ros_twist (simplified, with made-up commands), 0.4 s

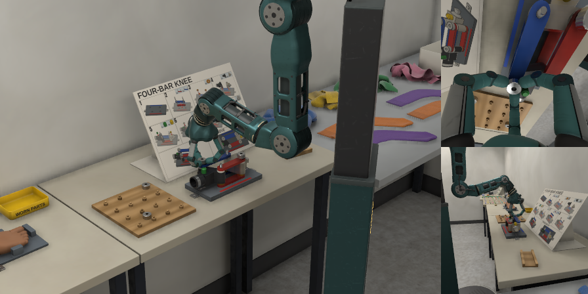R 344 -145 80, 1 -2 -100, -68 73 -2, 21, tips 0 -19 136, 15 9 136, -16 9 136. Base. Camera -185 1736 1052, 22 -88 -42, -97 -24 -1

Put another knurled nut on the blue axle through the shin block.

twist: {linear: {x: -0.001, y: 0.001, z: 0.000}, angular: {x: 0.00, y: 0.02, z: -1.29}}
gripper: {position: 0.006}
thumb: {thumb_x: 0.000, thumb_y: 0.000, thumb_z: 0.000}
index: {index_x: 0.003, index_y: -0.001, index_z: 0.002}
middle: {middle_x: 0.000, middle_y: 0.000, middle_z: 0.000}
cmd_vel: {linear: {x: 0.000, y: 0.000}, angular: {z: 0.000}}
